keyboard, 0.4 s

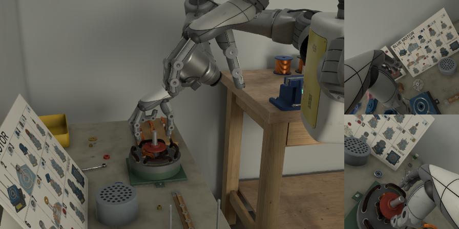R -51 450 1044, 0 100 0, -98 0 -19, 71, tips 12 8 134, 26 94 135, 7 95 135, -11 43 71. L 59 192 669, 0 100 0, 97 0 24, 104, tips 9 10 133, 25 -112 135, 6 -113 135, -11 -113 131. Base. Camera 566, 0 35 94, 100 0 0

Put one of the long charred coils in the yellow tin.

R> f7
